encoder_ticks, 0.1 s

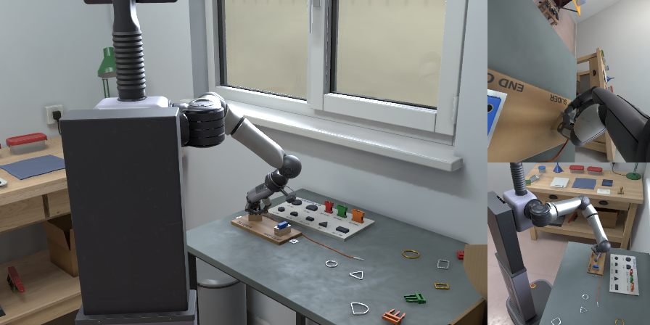R joints 90 -2 -51 99 -72 92 -19, 389 -305 45, 34 -1 -94, 1 100 0, 0, tips 15 32 90, 16 45 92, 6 36 54, -8 35 48. Torso joints 828. Base. Camera -1234 -214 742, 95 -3 -31, -4 -100 -2
3067,2025,1467,3175,1228,3094,1830,0,15,32,90,16,45,92,6,36,54,-8,35,48,828,0,0,2048

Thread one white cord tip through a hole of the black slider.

3065,2006,1468,3226,1212,3091,1845,0,15,36,88,17,40,89,6,37,53,-8,35,48,828,0,0,2048
